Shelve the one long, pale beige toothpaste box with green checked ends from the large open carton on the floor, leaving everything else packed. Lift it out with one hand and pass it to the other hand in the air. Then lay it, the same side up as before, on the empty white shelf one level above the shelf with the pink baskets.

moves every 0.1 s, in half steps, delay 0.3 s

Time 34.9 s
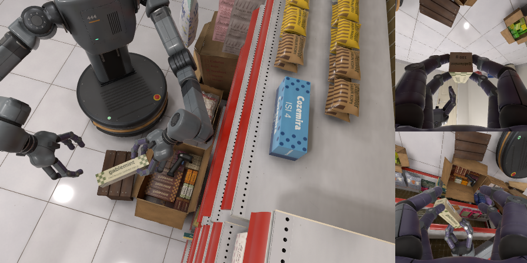C566 R402726317538592505491498600079t522451676i522549675m478550675r478451676e303712379 L464732316445579474544501410039t522528676i522470675m478470676r478529675e499725430

R483500500 L522468465504462494500
L517472469502462495500
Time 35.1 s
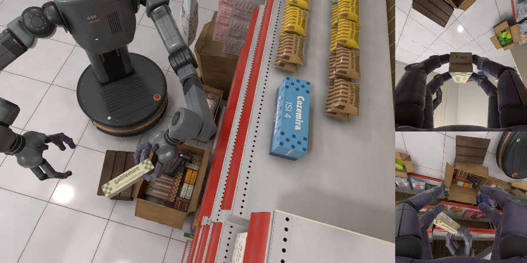C566 R392726316538592503497498600079t522451676i522549675m478550675r478451676e295706385 L471727310453581466559501419039t522528676i522470676m478470676r478529675e500718428

R500500500 L514474472502462495500
L511478477503462497500
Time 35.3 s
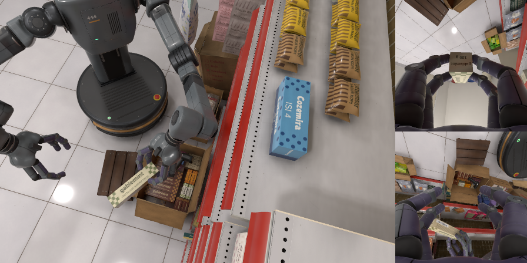C566 R390726316538592502499498600079t522451676i522549675m478550675r478451676e293705386 L473724306458583463567501426039t522528676i522470675m478470676r478529675e499715427

L506478481503462497500
L503482484501462497500e489490491
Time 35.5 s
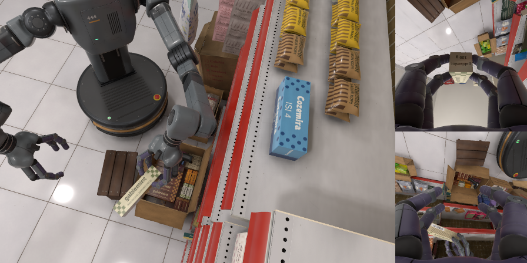C566 R389727316538592502499498600079t522451676i522549675m478550675r478451676e293705387 L475721303466584459577501437039t522528676i522470676m478470676r478529675e499712426

Re498494501 L501484489502462499500
L499490492502464499500
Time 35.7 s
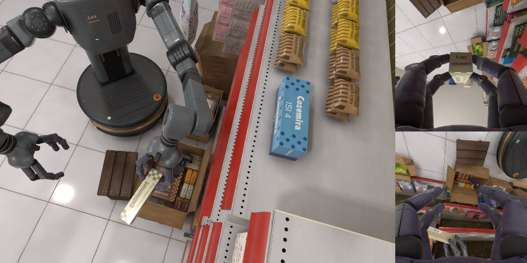C566 R389727316538592502499498600079t522451676i522549675m478550675r478451676e293705387 L477719299475586455588501452039t522528676i522470676m478470676r478529675e498707424

L501490496502464499500
L499492498500462500500
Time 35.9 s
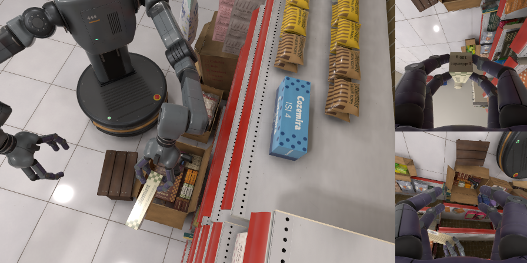C566 R389727316538592502499498600079t522451676i522549675m478550675r478451676e293704387 L477717297482586453594500465039t522528676i522470676m478470676r478529675e496707423

L503494501500462500500e505492502
L503498503499464498500
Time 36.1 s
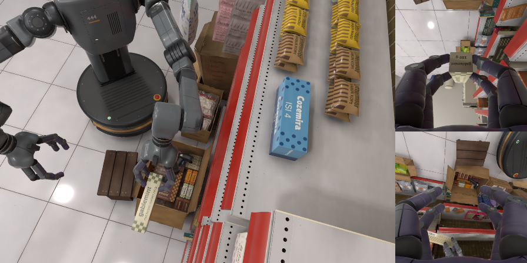C566 R389727316538592502499498600079t522451676i522549675m478550675r478451676e293704387 L478716297487587452597500475039t522528676i522470676m478470676r478529675e495706423

L506498506497464499500e510494505
L510500509496462499500e517490507
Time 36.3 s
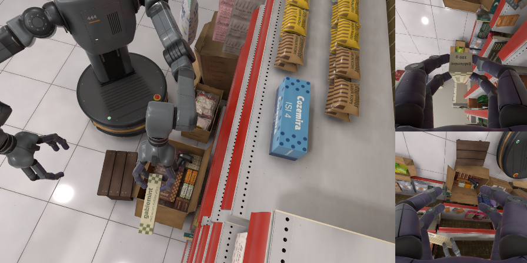C566 R389727316538592502499498600079t522451676i522549675m478550675r478451676e293704387 L478715296494587452599500489039t522528676i522470676m478470676r478529675e495705423

L517502511496462499500e517490507
L518504515498464501500e515490507
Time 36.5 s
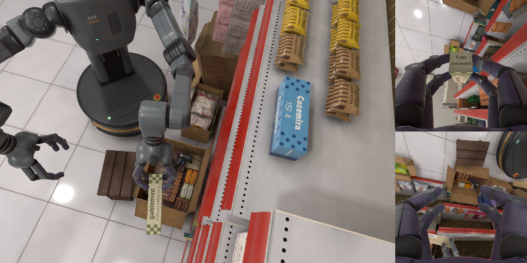C566 R389727316538592502499498600079t522451676i522549675m478550675r478451676e293704387 L479716297502587451600500503039t522528676i522470676m478470676r478529675e495704423

L524506515497464499500e518486509
L529506517495464498500e520486508
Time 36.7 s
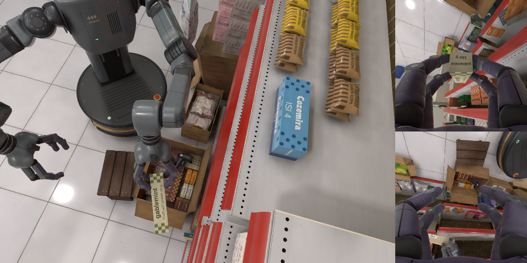C566 R389727316538592502499498600079t522451676i522549675m478550675r478451676e293704387 L480716298511587451598500522039t522528676i522470675m478470676r478529675e498703424

L537506521495462498500e520488510
L543510521495464498500e520488510
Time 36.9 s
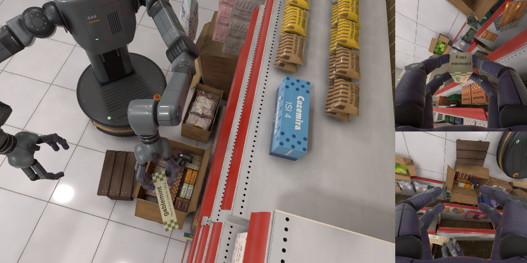C566 R389727316538592502499498600079t522451676i522549675m478550675r478451676e293704387 L482716299516586452595500532039t522528676i522470675m478470676r478529675e499702424

L551510520494464496500e524484513
L557510523494464494500e527488516
